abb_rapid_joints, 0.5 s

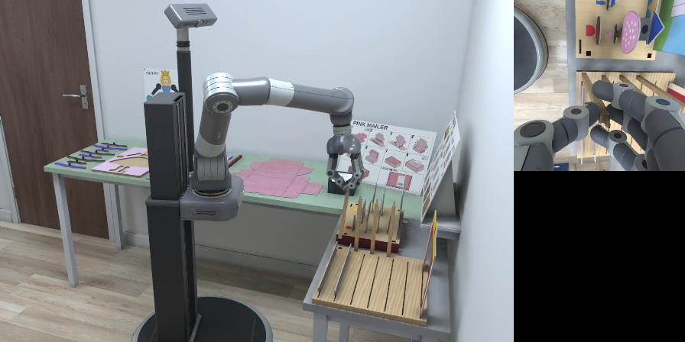R joints 80 38 94 108 -71 86 16, 546 -102 252, 14 -7 -99, 96 -24 16, 6, tips 0 -11 174, 30 0 174, 0 18 180, -30 0 174. Torso joints 645. Base. Camera 380 -1638 858, -9 93 -35, 100 9 0
MoveAbsJ [79.6,38.3,94.0,108.4,-71.4,85.9,16.0], vmax, fine, tool0;
g_MoveTo 5.6;
Set_thumb [0.0,-11.0,174.1];
Set_index [30.3,0.2,174.0];
Set_middle [0.0,17.9,180.1];
Set_ring [-30.3,0.1,173.9];
Set_torso [645.3];
Set_base [0.0,0.0,0.0];

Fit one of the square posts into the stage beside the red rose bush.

MoveAbsJ [52.9,33.8,75.4,95.3,-74.1,98.6,13.2], vmax, fine, tool0;
g_MoveTo 0.0;
Set_thumb [0.0,1.8,167.7];
Set_index [30.3,0.4,173.8];
Set_middle [0.0,-4.1,171.1];
Set_ring [-30.3,-0.8,173.9];
